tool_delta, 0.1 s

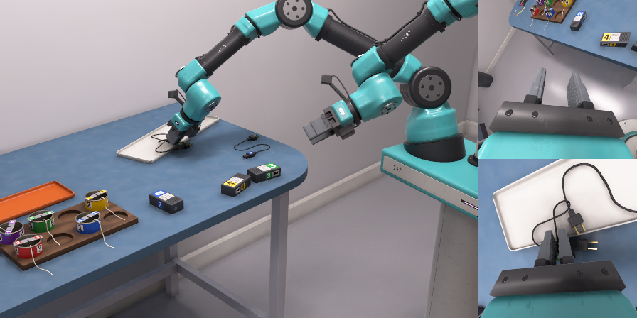R -203 830 1980, -53 80 27, 57 11 81, 9. L 179 633 1538, -87 49 -9, 24 57 79, 39. Camera 875, 0 41 91, 100 0 0

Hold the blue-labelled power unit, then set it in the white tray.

R541500480512510498492 L500500500
